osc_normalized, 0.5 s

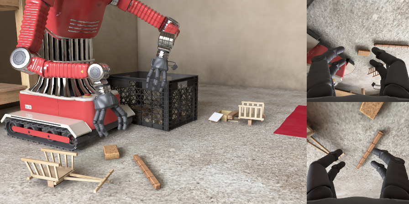R 525 -282 163, 25 0 -97, 29 95 8, 71, tips 18 -45 146, 18 42 147, -18 42 147, -18 -43 147. L 524 47 285, -17 -22 -96, 78 -63 1, 66, tips 18 41 146, 18 -41 146, -18 -41 147, -18 40 146. Camera 1240 -1190 511, -49 85 -20, 86 50 -1

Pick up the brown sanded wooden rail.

[0.380, 0.461, -0.333, 0.089, 0.237, -0.592, -0.05, 0.000, 0.007, -0.002, 0.000, -0.001, -0.002, 0.000, -0.001, -0.002, 0.000, 0.007, 0.000, -0.027, -0.170, -0.054, 0.000, 0.000, 0.000, -0.05, 0.000, 0.000, 0.000, 0.000, 0.000, 0.000, 0.000, 0.000, 0.000, 0.000, 0.000, 0.000]
